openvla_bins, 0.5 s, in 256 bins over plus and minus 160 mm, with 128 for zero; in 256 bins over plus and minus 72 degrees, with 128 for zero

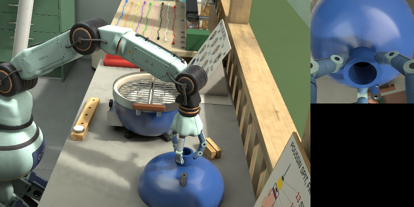R 89 159 1395, -5 89 46, 61 39 -69, 45, tips 0 -31 146, 27 16 146, -26 15 146. Base. Camera 901, 6 -89 -46

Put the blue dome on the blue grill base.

131 68 97 127 129 126 54 128 128 128 128 128 128 128 128 128 128 128 128
